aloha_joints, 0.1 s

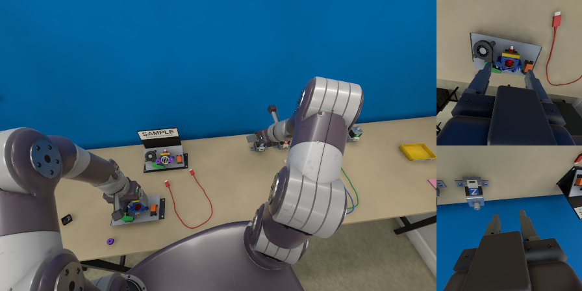R joints 42 4 50 97 80 34 62, 435 -359 158, 60 20 -77, -14 98 15, 43. L joints -4 9 40 110 1 22 -11, 359 165 101, 0 0 -100, -25 -97 0, 75. Torso joints 783. Base. Camera 11 -28 772, 57 -22 -79, -37 -93 0
[-0.076, 0.149, 0.692, 1.919, 0.011, 0.378, -0.187, 0.80, 0.731, 0.069, 0.869, 1.695, 1.393, 0.598, 1.084, 0.45, 0.783, 0.000, 0.000, 0.000]

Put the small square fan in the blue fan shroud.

[-0.058, 0.145, 0.680, 1.914, -0.012, 0.398, -0.201, 0.48, 0.730, 0.068, 0.869, 1.696, 1.393, 0.598, 1.083, 0.45, 0.783, 0.000, 0.000, 0.000]
